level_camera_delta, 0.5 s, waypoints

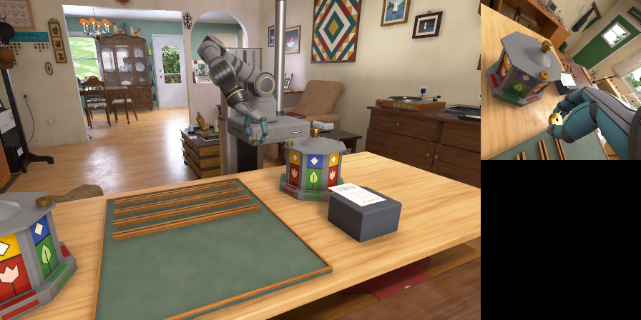R 41 209 810, -1 100 0, 82 1 -57, 17, tips 13 23 104, 20 53 105, 6 53 105. Base. Camera 381, -1 32 95, 100 2 0

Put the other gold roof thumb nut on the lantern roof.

R579466516500422500485t502515496i499493498m500493497 B500500500
